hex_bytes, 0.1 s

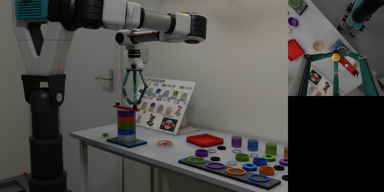R -43 278 1719, 0 100 0, -86 0 50, 24, tips 0 -19 199, 16 9 199, -16 9 199. Base. Camera 1283, 0 14 99, 100 1 0

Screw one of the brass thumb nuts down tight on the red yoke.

8008008007F77F7A98F24800800800800800800800800800800800800
